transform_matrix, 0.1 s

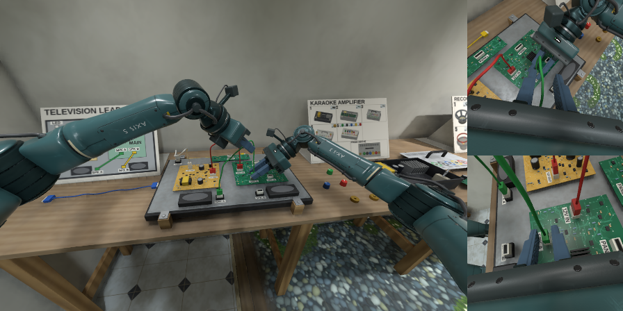R 556 -140 73, 0 77 -64, 100 0 0, 21. L 515 -99 206, 35 -62 -70, -87 -49 0, 28. Base. Camera 119 -11 412, 86 -11 -51, -13 -99 0
right matrix: 0.002 1.000 0.003 0.556 0.640 -0.004 0.768 -0.140 0.768 0.000 -0.640 0.073; gripper: 0.021
left matrix: 0.349 -0.871 0.347 0.515 -0.611 -0.492 -0.620 -0.099 0.710 0.004 -0.704 0.206; gripper: 0.028
base: 0.000 0.000 0.000

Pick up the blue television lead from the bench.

right matrix: 0.002 1.000 0.003 0.556 0.640 -0.004 0.768 -0.156 0.768 0.000 -0.640 0.086; gripper: 0.042
left matrix: 0.349 -0.870 0.348 0.510 -0.611 -0.492 -0.619 -0.092 0.710 0.004 -0.704 0.222
